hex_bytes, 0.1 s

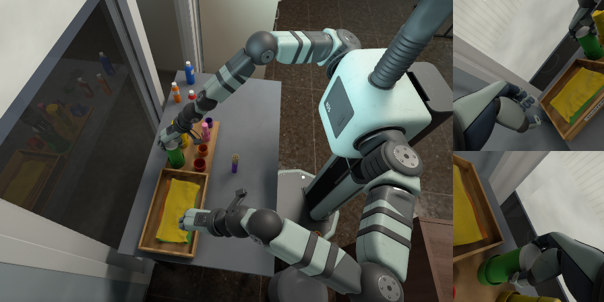R -201 841 501, -4 100 3, -97 -3 -23, 49, tips 14 5 105, 18 67 106, 3 67 106, -10 63 103. L -76 714 179, -14 99 4, 97 14 -19, 24, tips 12 -21 104, 17 -58 105, 3 -58 105, -10 -58 102. Base. Camera 971, 1 87 50, 100 -1 0

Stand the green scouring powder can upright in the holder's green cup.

8037FB81980080080092A800800800800800800800800800800800800800800800800800800B0F800800800800800800800800800800800800800800800
